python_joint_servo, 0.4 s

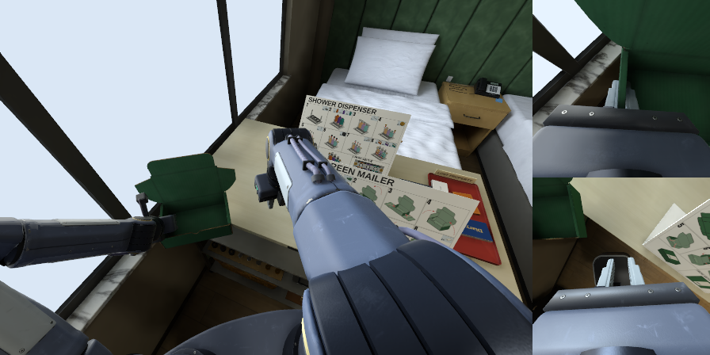R joints -94 39 -92 113 23 59 -11, 385 -114 260, 20 1 -98, 8 -100 0, 24. L joints 25 35 23 124 46 -32 -67, 511 234 79, 64 3 -76, 4 -100 0, 9. Torso joints 534. Base. Head -12 47. Camera 51 -14 728, 67 -14 -73, -21 -98 0
right.servo_j([-1.645, 0.687, -1.604, 1.974, 0.401, 1.022, -0.193])
right.gripper.move(0.024)
left.servo_j([0.433, 0.619, 0.405, 2.161, 0.800, -0.556, -1.171])
left.gripper.move(0.009)
torso.move(0.534)
base.move(0.000, 0.000, 0.000)
head.move(-0.210, 0.820)

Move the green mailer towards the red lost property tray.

right.servo_j([-1.648, 0.685, -1.607, 1.976, 0.400, 1.021, -0.194])
left.servo_j([0.434, 0.617, 0.407, 2.164, 0.799, -0.557, -1.168])
left.gripper.move(0.000)
base.move(-0.026, -0.024, 0.016)
